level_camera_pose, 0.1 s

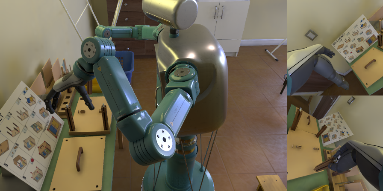R -303 651 1183, -13 99 -5, -65 -12 -75, 7, tips 15 30 124, 16 61 125, 7 44 63. L -224 457 597, 0 100 0, 100 0 3, 96, tips 15 12 123, 21 -106 124, 4 -106 125. Base. Camera 1597, 0 57 82, 100 1 0
R424663546487599495435488425007t500500500i500500500m500500500 L444614399500600500600500503096t500500500i500500500m500500500 B500500500

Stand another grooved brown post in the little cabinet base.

R432664547486599492449486415000t501515495i502485495
